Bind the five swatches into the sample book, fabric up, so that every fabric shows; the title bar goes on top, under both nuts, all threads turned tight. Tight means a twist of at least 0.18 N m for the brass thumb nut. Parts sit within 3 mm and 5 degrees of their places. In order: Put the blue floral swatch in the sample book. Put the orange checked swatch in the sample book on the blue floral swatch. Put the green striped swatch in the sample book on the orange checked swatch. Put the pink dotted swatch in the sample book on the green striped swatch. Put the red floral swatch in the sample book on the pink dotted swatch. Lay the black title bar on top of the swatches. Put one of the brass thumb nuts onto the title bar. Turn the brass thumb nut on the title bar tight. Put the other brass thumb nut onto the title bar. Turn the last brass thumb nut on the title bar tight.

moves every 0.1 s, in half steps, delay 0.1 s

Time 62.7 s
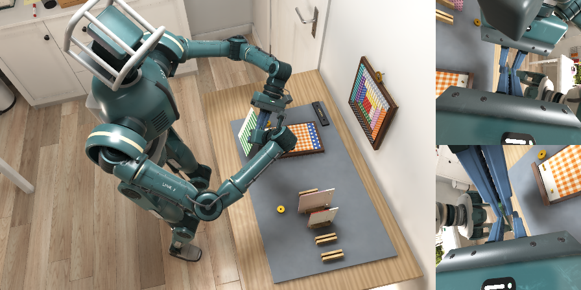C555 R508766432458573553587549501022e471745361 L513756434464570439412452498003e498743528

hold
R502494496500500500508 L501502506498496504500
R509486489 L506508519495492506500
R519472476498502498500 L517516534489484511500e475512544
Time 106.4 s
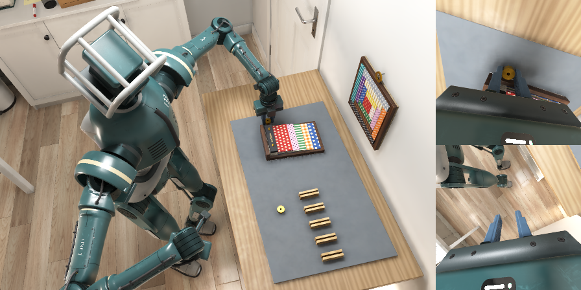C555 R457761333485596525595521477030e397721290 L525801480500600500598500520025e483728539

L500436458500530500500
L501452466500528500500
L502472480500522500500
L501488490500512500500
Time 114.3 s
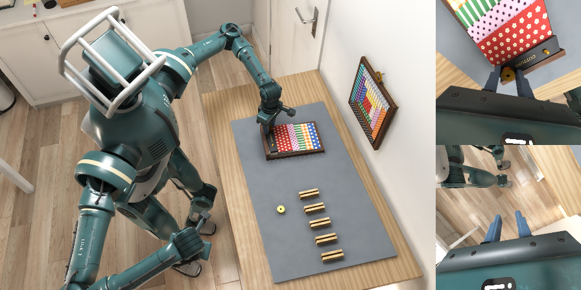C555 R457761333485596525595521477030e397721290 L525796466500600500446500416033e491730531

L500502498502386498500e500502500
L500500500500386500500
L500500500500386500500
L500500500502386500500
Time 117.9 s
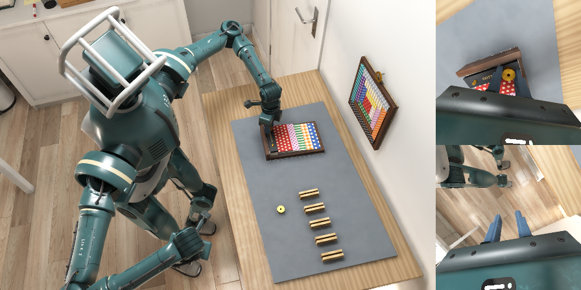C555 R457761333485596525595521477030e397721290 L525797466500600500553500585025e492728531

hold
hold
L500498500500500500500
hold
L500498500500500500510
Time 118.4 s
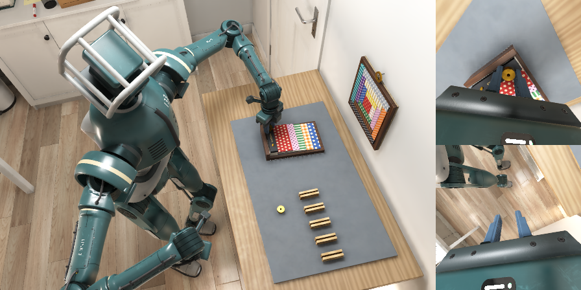C555 R457761333485596525595521477030e397721290 L525797466500600500568500573025e492727531

L500498500500500500508
hold
hold
L500500500500492502500
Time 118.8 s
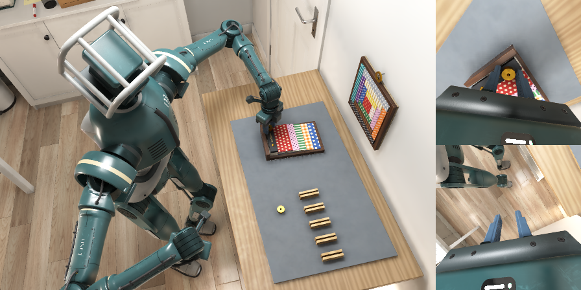C555 R457761333485596525595521477030e397721290 L525796466500600500568500573033e492727531

L500500500500452500500
L498500500502408500500
L498500502502390500500
L500500500500386500500
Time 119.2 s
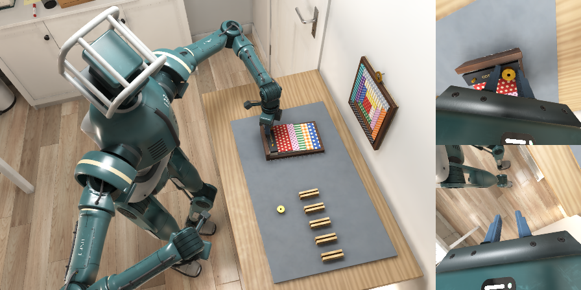C555 R457761333485596525595521477030e397721290 L525796466500600500517500599033e492728531

L500500500500386498500e500498500
L500502500502386500500
L500500500502386500500
L500500500502386500500
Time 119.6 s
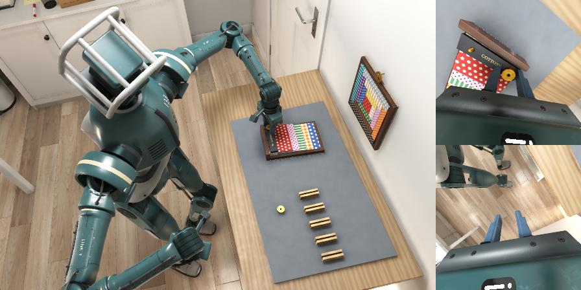C555 R457761333485596525595521477030e397721290 L525796466500600500435500576033e492728531

L500500500502386500500
L500500500502386500500
L500500500502386498500
L500500500502386498500e500498500
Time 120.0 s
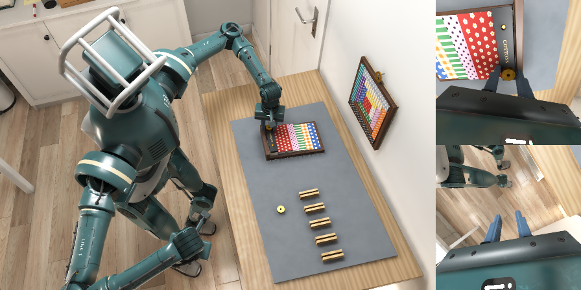C555 R457761333485596525595521477030e397721290 L525796466500600500400500499033e491730531

L500500500500386500500
L500500500500386500500
L500500500502386500500
L500500500502386500500
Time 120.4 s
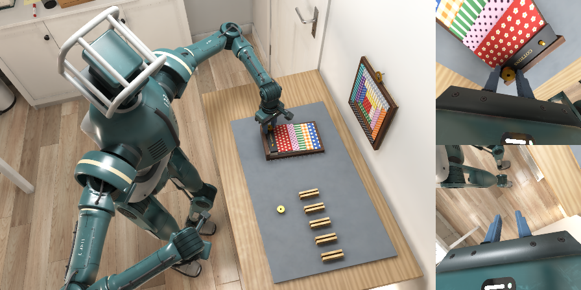C555 R457761333485596525595521477030e397721290 L525796466500600500436500423033e491730531

L500500500500386498500
L500502500500386498500e500498500
L500500500502386500500
L500498500502386500500
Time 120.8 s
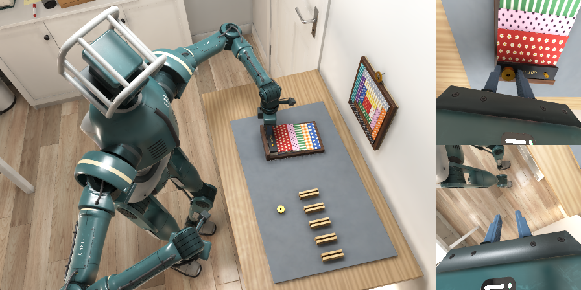C555 R457761333485596525595521477030e397721290 L525796466500600500518500402033e491731531

L498500500500388500500
L500500500500388500500
L500500500502386500500
L500500498502394500484e502500498
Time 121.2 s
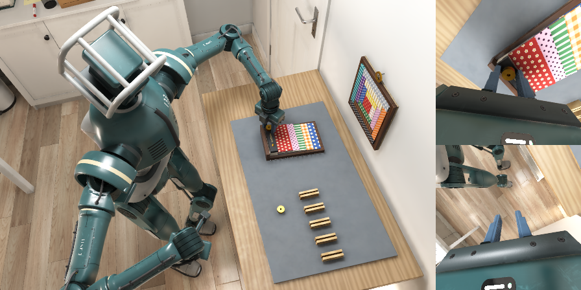C555 R457761333485596525595521477030e397721290 L525796466500600500587500450033e491732531

L500500500500434500500
L500500502500476498500
hold
L500500500500508500500
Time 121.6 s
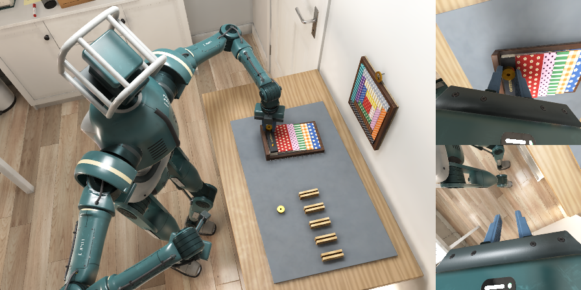C555 R457761333485596525595521477030e397721290 L525796466500600500598500478025e491732531

L500500500500550500500
L500500500500592500500
L500500500500610502500
L500500500498614502500
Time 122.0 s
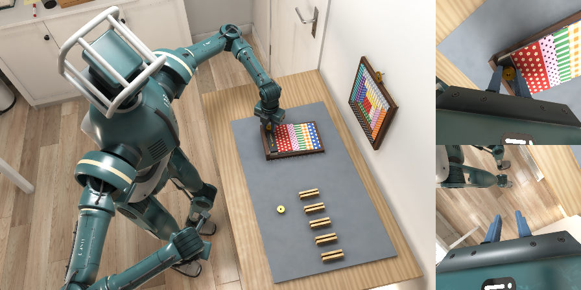C555 R457761333485596525595521477030e397721290 L525796466500600500569500428025e491732531

L502500500498614502500
L502500500498614500500e502492500
L502500500498614500500
L502500500498614500500
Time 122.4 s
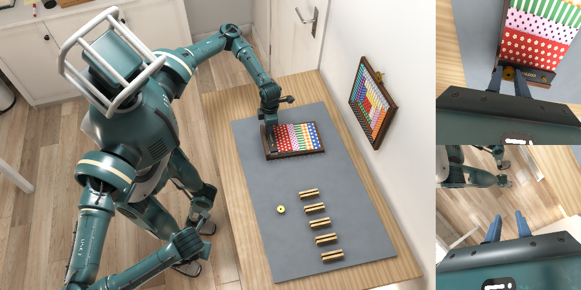C555 R457761333485596525595521477030e397721290 L525796466500600500489500401025e491731531

L502500498498614500500
L502500498498614500500
L502500498498614502500
L502500498498614502500e502490502
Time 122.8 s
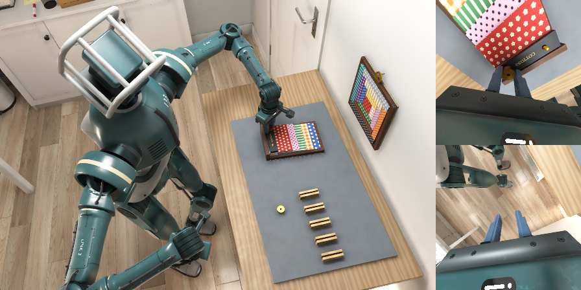C555 R457761333485596525595521477030e397721290 L525796466500600501424501435025e491731531

L500500498496614502500
L500500498498614502500
L500500498498616502500
L500500498498616502500
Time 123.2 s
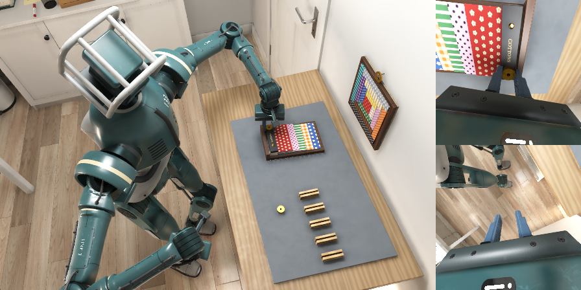C555 R457761333485596525595521477030e397721290 L525796466500600500404500528025e492729531

L500500498498614502500
L498500498498614502500e502492500
L498498498498614502500
L498498498498614502500
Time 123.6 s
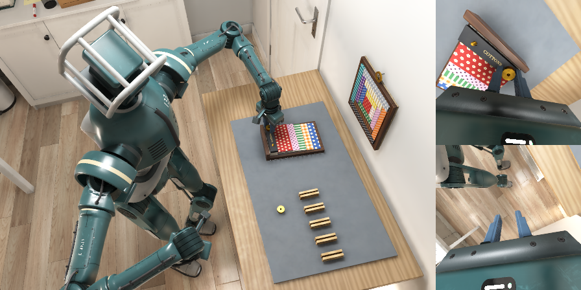C555 R457761333485596525595521477030e397721290 L525797466500600500450500587025e492728531

L498498498498614502500
L498498500498614500500
L498498500498614500500
L498498500498606502500e502494498
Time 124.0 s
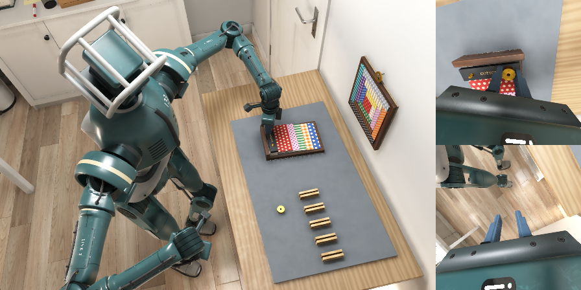C555 R457761333485596525595521477030e397721290 L525797466501600500544500590025e492728531

L498498500500566502500
hold
L498498500500504500500
hold
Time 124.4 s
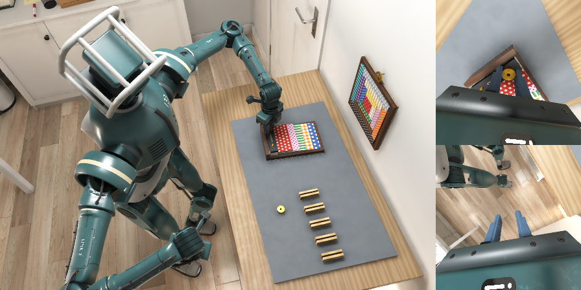C555 R457761333485596525595521477030e397721290 L525797466500600500568500573025e492727531

L500498500500500500510
L500498500500500500508
hold
L500500502
